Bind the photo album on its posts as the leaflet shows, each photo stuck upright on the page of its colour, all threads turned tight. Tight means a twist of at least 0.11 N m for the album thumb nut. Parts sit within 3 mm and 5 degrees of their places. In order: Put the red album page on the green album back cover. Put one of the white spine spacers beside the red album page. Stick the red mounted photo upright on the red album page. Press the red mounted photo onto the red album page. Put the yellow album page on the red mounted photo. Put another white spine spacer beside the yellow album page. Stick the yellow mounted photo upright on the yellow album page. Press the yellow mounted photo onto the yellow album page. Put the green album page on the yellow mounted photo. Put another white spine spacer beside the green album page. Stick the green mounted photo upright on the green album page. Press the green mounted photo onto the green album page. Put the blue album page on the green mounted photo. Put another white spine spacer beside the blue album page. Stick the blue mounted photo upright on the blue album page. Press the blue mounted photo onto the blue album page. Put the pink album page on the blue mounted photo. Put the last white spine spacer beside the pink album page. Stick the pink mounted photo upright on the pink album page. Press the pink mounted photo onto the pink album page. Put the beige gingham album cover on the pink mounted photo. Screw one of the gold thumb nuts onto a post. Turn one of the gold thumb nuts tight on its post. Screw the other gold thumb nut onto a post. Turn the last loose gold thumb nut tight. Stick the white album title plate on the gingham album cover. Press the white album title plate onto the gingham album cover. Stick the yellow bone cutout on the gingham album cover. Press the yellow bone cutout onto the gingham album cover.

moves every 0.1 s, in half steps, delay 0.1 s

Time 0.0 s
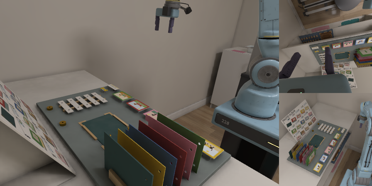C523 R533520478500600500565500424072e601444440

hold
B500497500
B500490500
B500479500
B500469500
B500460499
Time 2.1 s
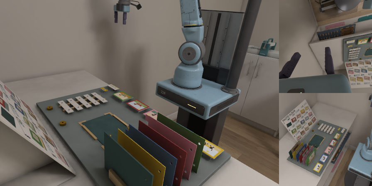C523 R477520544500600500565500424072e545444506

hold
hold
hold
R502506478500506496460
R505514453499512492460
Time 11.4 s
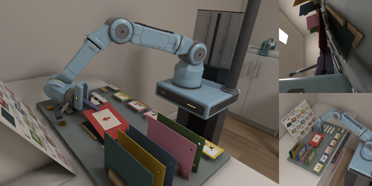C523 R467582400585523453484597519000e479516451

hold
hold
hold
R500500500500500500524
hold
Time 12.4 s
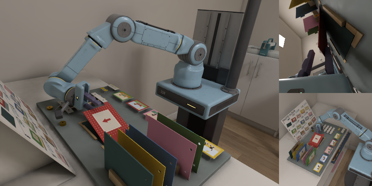C523 R467582400585526454482596521030e480515450

R494514507511498517500
R490520508515498526500
R489524511517496532500e520472481
R486524514520496535500
R483522516521496537500
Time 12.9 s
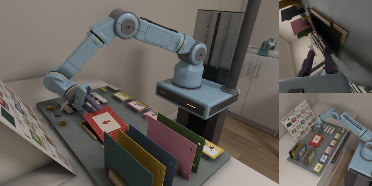C523 R465588403576552462459585533030e485509445

R481516518521496537500
R476508527521496537500
R474492532521496537500
R474472532524494540500
R480462536519484542500
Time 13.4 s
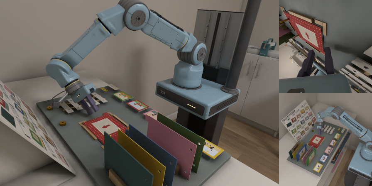C523 R458588410553582478431557546030e495498439

R486464546510466541500
R491476558503450535500
R498490559498440529500
R500498558495436526500
R501498558493436524500
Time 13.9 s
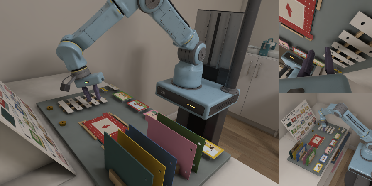C523 R456582424529596497405529507030e504483441

R501498558492434523500
R501500558494434522500
R500500554494438524500
R501498551494440522500
R502504542494450517500
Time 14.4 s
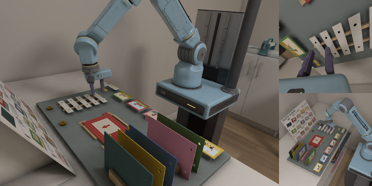C523 R456582440507600501415506448030e508472451

R500516528496468512500
R500518515499484507500
R500508504501494502500
hold
hold
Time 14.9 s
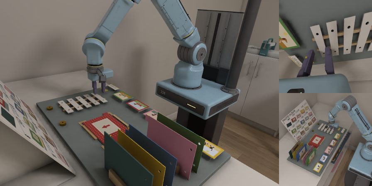C523 R456585444501600500424501435030e507471455

hold
R500516500
R502532499
R503532501
R503518501
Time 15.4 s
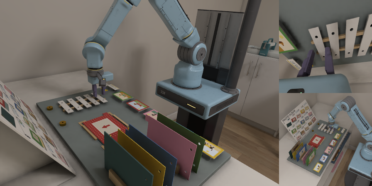C523 R456590444501600500424501435030e505473454

R503508501
R500504500
hold
R500500500501498502485
hold
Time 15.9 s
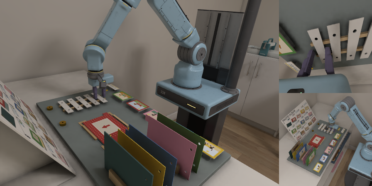C523 R456591444500600500424501434030e504474454

R500500500500500500500
R500500500
hold
hold
R500500500500500500490
hold
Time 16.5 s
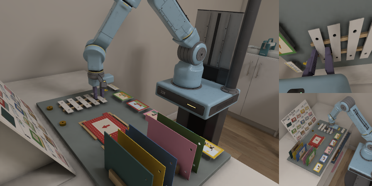C523 R457591444500600500424501434021e504474454

hold
hold
hold
R500482500
R503462497500498500500
R512452476500484500500
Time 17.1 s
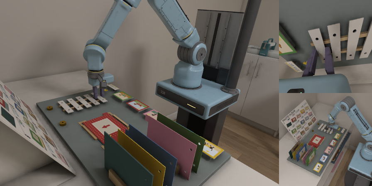C523 R457588444500600500425501434021e507471454

R522456453500470500500
R533470431500456500500
R538486418500446500500
R542494410500442500500
R544496409500442500500
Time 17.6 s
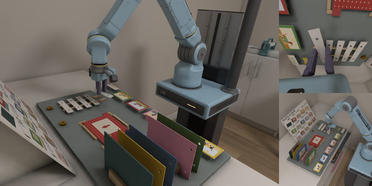C523 R465580427500600500454500411021e515468450

R543496412500442500500
R541496413500442500500
R544496409500442500500
R544496409500442500500
R543496412500442500500
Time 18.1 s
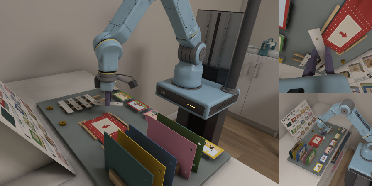C523 R477578402500600501509501400021e520470441

R543494412498442501500
R543494412500444500500
R539498420500446500500
R529508437500458500500e495524476
R522518457499472498500
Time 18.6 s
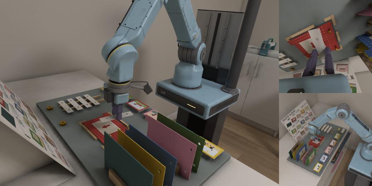C523 R488578379499600501558501419021e521476433

R509526479497486499500
R503526492
R500516500
hold
hold
